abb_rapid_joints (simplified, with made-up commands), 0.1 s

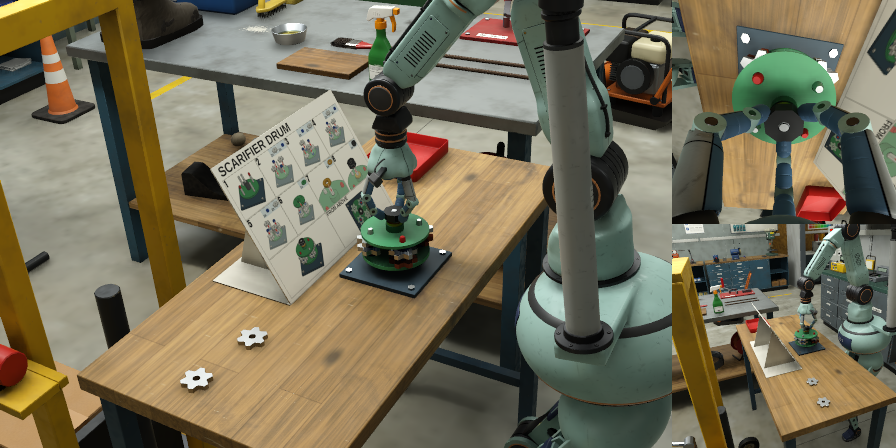R joints -2 5 129 -1 38 25, 338 9 130, 0 0 -100, 92 -38 0, 34, tips 0 -25 145, 22 12 145, -23 13 146. Torso joints 278. Base. Camera -363 1314 975, 47 -73 -50, -86 -51 -7
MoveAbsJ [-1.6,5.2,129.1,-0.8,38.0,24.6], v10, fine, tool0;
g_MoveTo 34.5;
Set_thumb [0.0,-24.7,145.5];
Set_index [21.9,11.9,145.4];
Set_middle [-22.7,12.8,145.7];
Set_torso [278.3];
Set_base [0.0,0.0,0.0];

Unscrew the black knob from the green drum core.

MoveAbsJ [-1.4,5.0,129.1,-0.7,38.0,-4.2], v10, fine, tool0;
g_MoveTo 19.8;
Set_thumb [0.0,2.8,130.4];
Set_index [-11.8,-6.9,121.3];
Set_middle [12.4,-7.9,120.7];
